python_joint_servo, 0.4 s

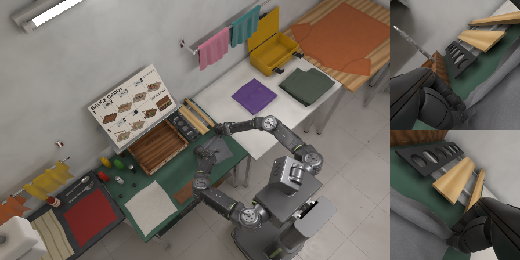R joints 81 14 -121 55 60 -35 71, 676 -104 46, 0 0 -100, 100 1 0, 0, tips 10 35 104, 15 41 105, 2 40 106, -10 38 103, -23 40 91. L joints 76 17 -115 71 21 -47 100, 655 74 47, 24 0 -97, -97 -1 -24, 0, tips 13 -25 104, 18 -37 104, 3 -37 105, -11 -38 103, -23 -40 92. Torso joints 778. Base. Camera -64 469 1821, 43 -23 -87, -63 -77 -10
right.servo_j([1.410, 0.238, -2.113, 0.967, 1.048, -0.617, 1.231])
right.gripper.move(0.000)
right.move_thumb(0.010, 0.035, 0.104)
right.move_index(0.015, 0.041, 0.105)
right.move_middle(0.002, 0.040, 0.106)
right.move_ring(-0.010, 0.038, 0.103)
right.move_little(-0.023, 0.040, 0.091)
left.servo_j([1.324, 0.305, -2.011, 1.232, 0.374, -0.817, 1.747])
left.gripper.move(0.000)
left.move_thumb(0.013, -0.025, 0.104)
left.move_index(0.018, -0.037, 0.104)
left.move_middle(0.003, -0.037, 0.105)
left.move_ring(-0.011, -0.038, 0.103)
left.move_little(-0.023, -0.040, 0.092)
torso.move(0.778)
base.move(0.000, 0.000, 0.000)

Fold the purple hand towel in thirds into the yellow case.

right.servo_j([1.410, 0.242, -2.114, 0.978, 1.035, -0.620, 1.243])
right.move_thumb(0.014, 0.051, 0.098)
right.move_index(0.016, 0.031, 0.101)
right.move_middle(0.004, 0.034, 0.103)
right.move_ring(-0.010, 0.039, 0.103)
right.move_little(-0.023, 0.041, 0.092)
left.servo_j([1.343, 0.310, -2.040, 1.266, 0.418, -0.824, 1.748])
left.move_thumb(0.014, -0.040, 0.100)
left.move_index(0.016, -0.030, 0.101)
left.move_middle(0.004, -0.034, 0.103)
left.move_ring(-0.011, -0.039, 0.103)
